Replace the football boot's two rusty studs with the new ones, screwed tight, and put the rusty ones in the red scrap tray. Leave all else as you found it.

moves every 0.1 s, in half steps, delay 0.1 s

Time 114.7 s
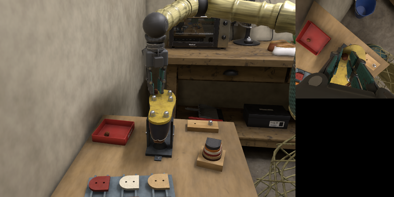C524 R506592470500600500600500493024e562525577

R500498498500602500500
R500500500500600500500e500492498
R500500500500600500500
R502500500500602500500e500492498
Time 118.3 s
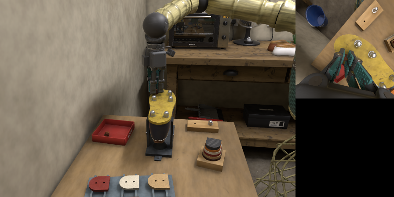C524 R506592470500600500546500411011e562522576

R500494498500396500500
R500494498500396500500e500510502
R500494498500396500500
R500494498500396500500e500510502
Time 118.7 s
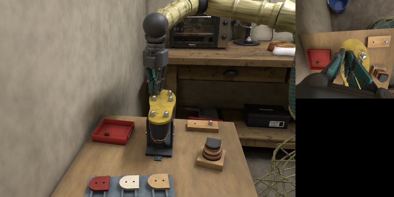C524 R506592470500600500595500469011e562524576

R500494498498396500500
R500494498498398500500
R500494498500398500500e498512500
R500494498500396500500
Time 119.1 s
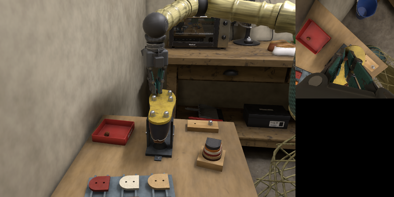C524 R506592470500600500590500544011e562527577

R500494500500396500500
R500494500500404500500
R500494500500422500500e498508498
R500498498500448498500
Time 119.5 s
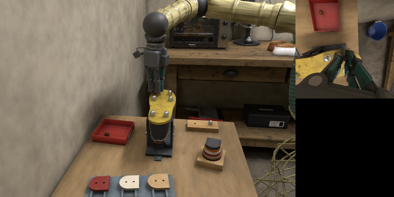C524 R506591470500600500542500591011e562528577

R500502500500476498500
R502500500500494500500
hold
hold
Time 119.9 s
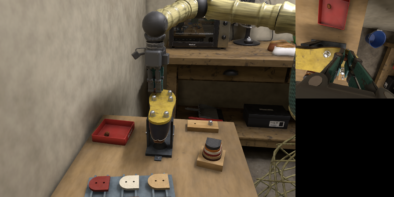C524 R506591470500600500532500595011e562528577

hold
R496480498500504502500
R490458497498508504500
R474454495495524511500
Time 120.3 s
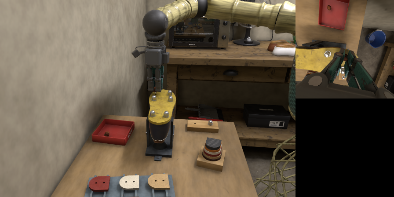C524 R504585470498600499536502593011e562526577

R458468495490542519500
R446488494487552523500e505502509
R440502493485556524500e500512502
R436510493485560522500e496514498
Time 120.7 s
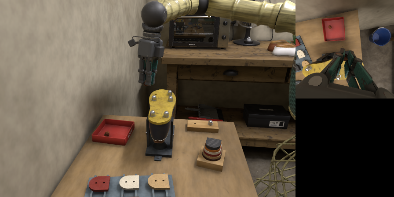C524 R493583469480598494568518571011e563525578

R436512493484560520500e493512491
R435512490480562516500e489518487
R437512491479562512500e488524484
R434512492477562509500e488526484
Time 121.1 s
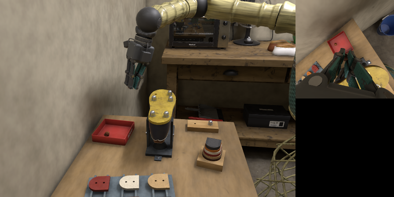C524 R480585467469595492588532536011e561529575

R434516492475560509500e488530484
R434520492475560509500e486532480
R436534493475558509500e486536478
R450564494479546508500e490552485
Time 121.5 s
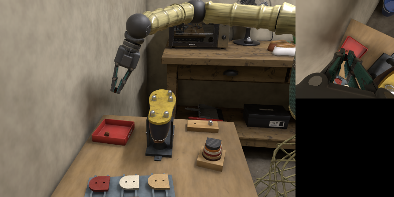C524 R466590466460591491591539489011e558535570

R466590496485530506500
R484596498494516503500
R498592498498506502500
R500570498e500542496
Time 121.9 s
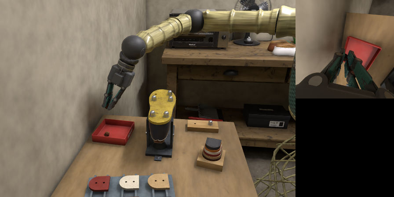C524 R462609465456590491588540473011e556546568

R502552500
R502528500
hold
hold
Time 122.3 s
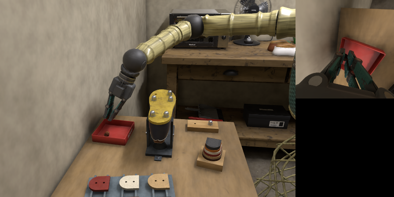C524 R462616465456589491587540473011e557551568

hold
R500500500
R500508500
R500520500
R500530500
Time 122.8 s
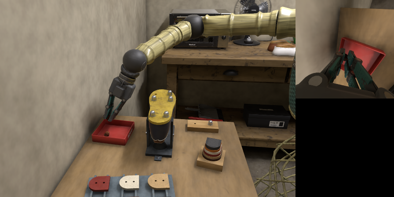C524 R462619465456589491588540473011e557551568

R500536500
R500534498
R500528498
R500518500
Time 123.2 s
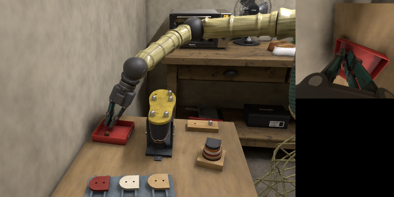C524 R462626465456589491588540473011e557555567

hold
hold
hold
hold
R502498500500500500519
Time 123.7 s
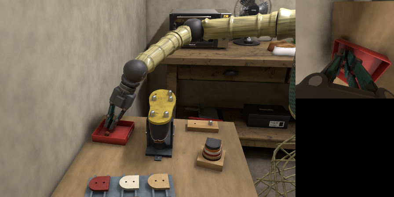C524 R462627465456589491587540473011e557555567

R502494500
R500476500e500496502
R500452498
R500428500
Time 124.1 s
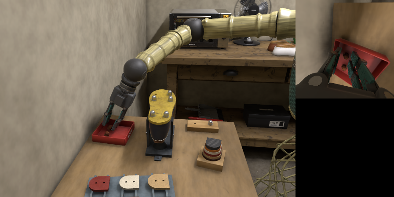C524 R462622465456589491587540473030e557554568

R500408500
R502396498e501448508
R502388498e501444506
R512390499504494498500e505442509
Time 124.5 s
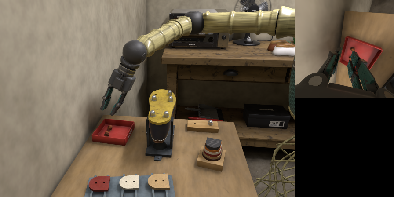C524 R462600465456589491587540473030e557542569

R528392499506486501500e507442511
R563424499512472501500e517450526
R591450500518460500500e526458539
R608478503522452501500e529470544
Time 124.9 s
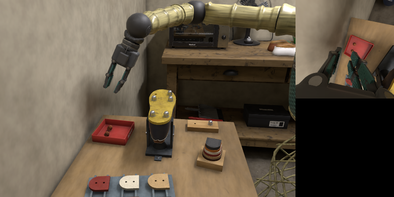C524 R475582465457590490590543494030e560531575

R615494501524448501500e529474542
R617502499522448501500e530476540
R617504501522448499500e528478535
R617502501522448499500e526482533
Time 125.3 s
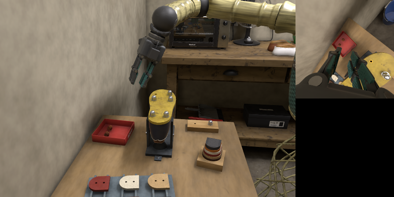C524 R499581465459591490584542535030e567526584

R619502500522446499500e525480529
R617504501521446494500e523478525
R617504500521446490500e518478518
R617504501520444482500e515482514
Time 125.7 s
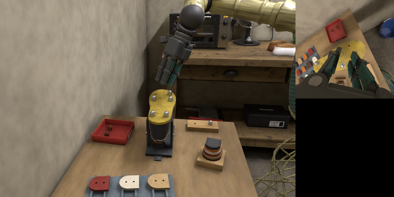C524 R524581466465593489563532571030e572521589

R617504501521444476500e507482505
R617506500520444470500e499488494
R613514499520446466500e489496487
R597542501518454470500
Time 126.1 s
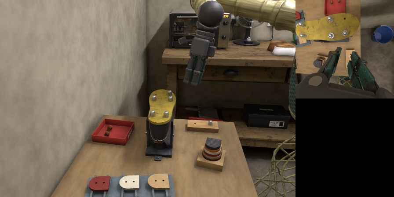C524 R549583466488599494533510594030e572518589

R576572501515462476500
R548594502510476483500
R520602500e483560490
R506594499e488562497
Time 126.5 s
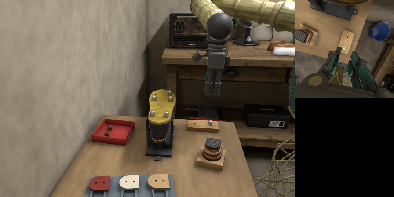C524 R560601466500600500515500599030e568527586

R502580498e491550493
R500562498500500500500e494540497
R500546500
R500524500
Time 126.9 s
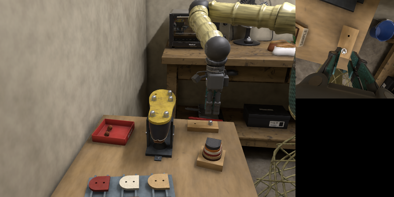C524 R560614466501600500515500599030e567536585

hold
hold
hold
hold
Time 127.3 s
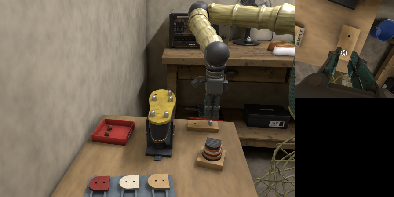C524 R560616466500600500515500599030e567537585

R500518498
R501536494
R499542494
R498534496
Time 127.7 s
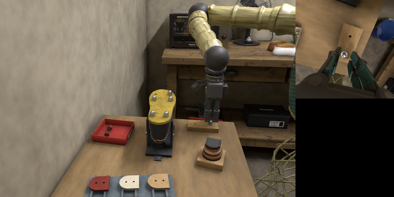C524 R560622465500600500515500599030e566540583

R500520500
hold
hold
R500498498
hold
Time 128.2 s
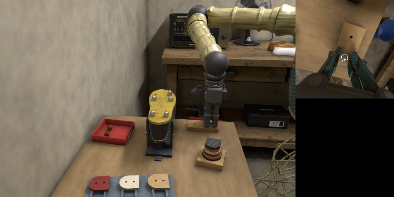C524 R560625465500600500515500599030e566541583

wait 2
R500500500500502500470
hold
R500500500500500500500
hold
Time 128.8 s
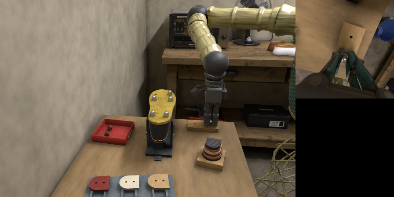C524 R560625465500600500516500599011e566541583

hold
hold
R500496498
R500488498e502500504
R500474500e502492504
